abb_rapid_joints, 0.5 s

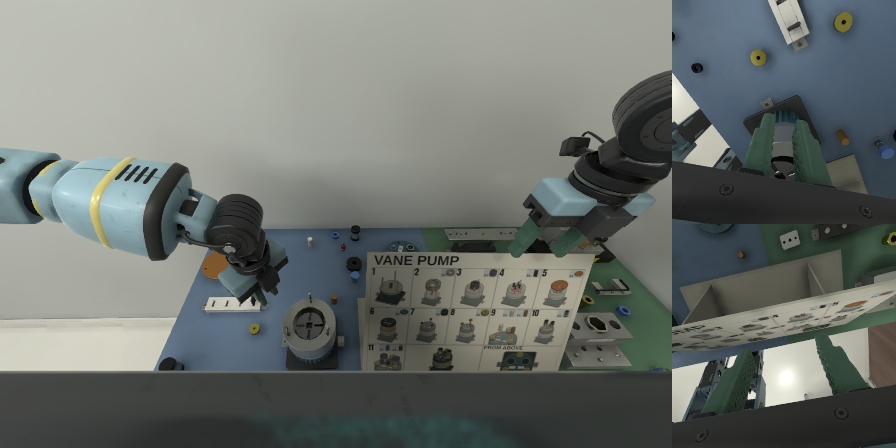R joints 109 71 -86 125 102 -100 55, 333 -324 320, 0 0 -100, 1 -100 0, 59. L joints 110 36 -117 124 -93 67 -43, 338 144 160, 0 -1 -100, 78 -62 1, 18. Torso joints 516. Base. Head 0 46. Camera 93 0 622, 70 0 -72, 0 -100 0
T_ROB_R: MoveAbsJ [109.2,70.9,-85.6,125.5,102.1,-100.1,55.5], vmax, fine, tool0;
T_ROB_R: g_MoveTo 59.3;
T_ROB_L: MoveAbsJ [109.9,36.2,-117.4,123.6,-92.7,67.3,-42.8], vmax, fine, tool0;
T_ROB_L: g_MoveTo 18.5;
Set_torso [516.4];
Set_base [0.0,0.0,0.0];
Set_head [0.0,45.9];

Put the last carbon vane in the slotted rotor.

T_ROB_L: MoveAbsJ [107.6,40.4,-119.6,119.1,-94.1,65.6,-71.8], vmax, fine, tool0;
Set_base [-0.1,-0.2,0.0];
